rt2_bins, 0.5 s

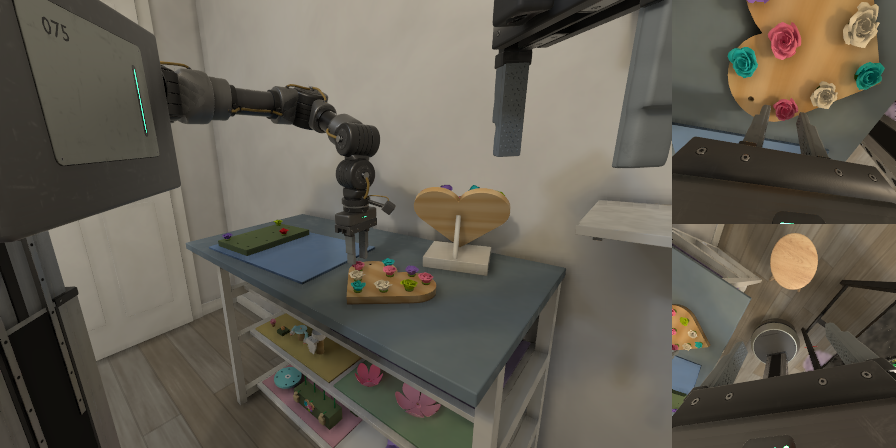R 574 -234 336, 0 0 -100, 0 -100 0, 110. L 486 296 57, 0 0 -100, -70 -71 0, 38. Camera 411 -453 345, 3 97 -26, 100 -4 -5

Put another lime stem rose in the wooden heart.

0 128 128 128 128 128 128 0 88 198 147 128 128 132 168
